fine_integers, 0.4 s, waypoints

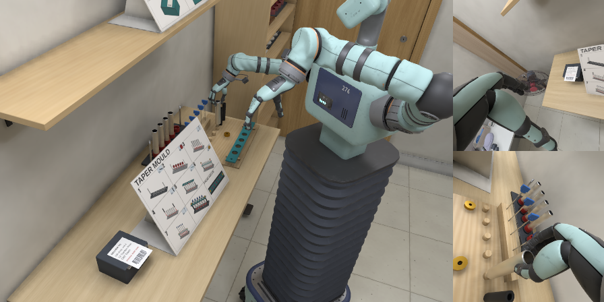R 160 -575 157, -1 0 -100, 100 -7 -1, 18, tips 13 26 104, 18 56 105, 3 56 105. L 438 113 551, 0 0 -100, -100 0 0, 81, tips 13 10 103, 18 -89 104, 3 -90 105. Base. Camera 949 743 1067, -43 -67 -61, -86 51 5
15996,-57480,15712,-22915,-21400,38,1787,1266,2555,10413,1807,5618,10491,346,5585,10538,43842,11308,55149,-22223,22192,67,8060,1268,1031,10332,1784,-8903,10426,340,-8953,10525,0,0,0

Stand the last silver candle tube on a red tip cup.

18705,-58068,26951,-24874,-19369,-26,297,1460,4124,9882,1683,4680,10223,376,4980,10342,43810,11305,55157,-22229,22198,62,8060,1268,1031,10332,1784,-8903,10426,340,-8953,10525,4,3,2
